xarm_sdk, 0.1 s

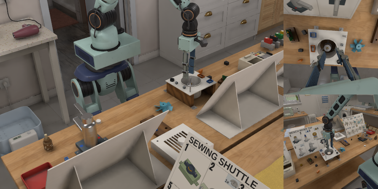R 426 199 129, 0 0 -100, 33 -94 0, 43. Base. Camera 1465 -778 921, -70 48 -54, 59 81 -5
arm.set_servo_cartesian([425.8, 198.6, 128.9, 179.9, 0.1, 19.3])
arm.set_gripper_position(264)
base.move(0.0, 0.0, 0.0)

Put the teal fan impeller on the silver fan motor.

arm.set_servo_cartesian([429.7, 154.9, 129.8, 180.3, 0.3, 16.5])
arm.set_gripper_position(258)
